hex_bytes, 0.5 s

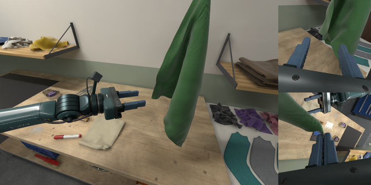R 143 -59 334, -64 76 -8, -67 -61 -43, 2. L -3 241 317, 92 13 38, 38 0 -93, 52. Base. Head 0 34. Camera 1200, 0 56 83, 100 0 0

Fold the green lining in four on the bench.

800800800800800800FFF800800800800800800877800800800800800
